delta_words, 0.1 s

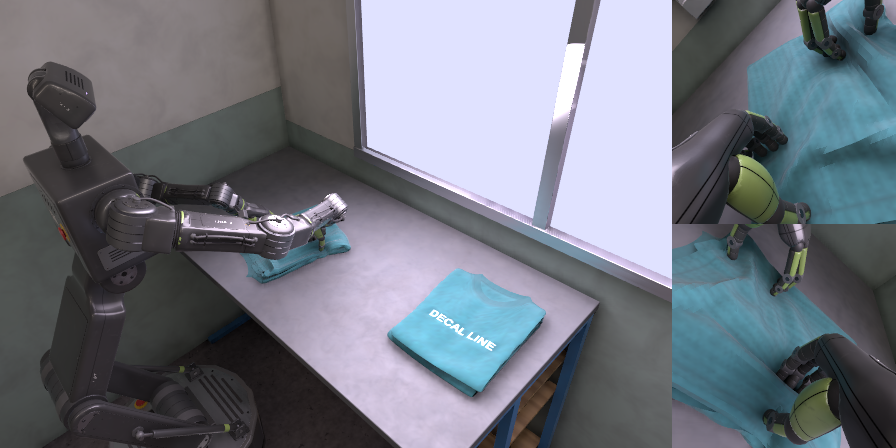R -141 1037 1282, 0 100 0, -57 0 82, 33, tips 16 22 125, 21 70 126, 4 69 126, -13 64 121, -28 66 110. L -325 1036 1346, -1 100 0, -81 -1 -59, 70, tips 15 -4 124, 21 -90 125, 4 -90 126, -13 -90 122, -28 -90 109. Base. Camera 1061, -5 60 80, 100 7 0

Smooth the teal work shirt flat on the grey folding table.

R right 7 away 3 ccw 4 close 4t499502499i500498500m500499500r500500500l500499500 L right 3 down 1 near 11 ccw 3 tipleft 1 close 1t500500500i499500501m500501500l500499500 B500500500
